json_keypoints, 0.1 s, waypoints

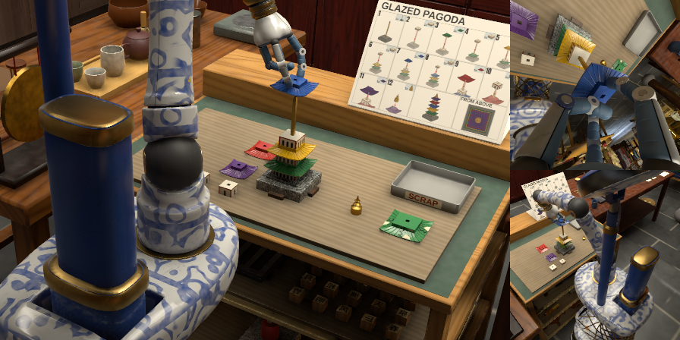R 508 -5 1094, 0 -46 -89, 0 -89 46, 33, tips 0 16 116, 26 12 149, -27 12 150. Base. Camera -944 -722 1777, 76 42 -50, 50 -87 4
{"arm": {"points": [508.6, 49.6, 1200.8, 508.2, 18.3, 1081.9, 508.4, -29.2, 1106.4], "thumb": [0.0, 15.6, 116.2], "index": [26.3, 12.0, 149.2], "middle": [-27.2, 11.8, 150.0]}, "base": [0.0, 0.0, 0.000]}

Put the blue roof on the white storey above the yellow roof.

{"arm": {"points": [511.2, 50.3, 1193.0, 508.3, 9.0, 1078.7, 508.5, -24.7, 1097.4], "thumb": [0.0, 15.4, 116.9], "index": [16.2, 10.5, 146.6], "middle": [-17.3, 10.4, 147.7]}, "base": [0.3, 0.0, 0.000]}
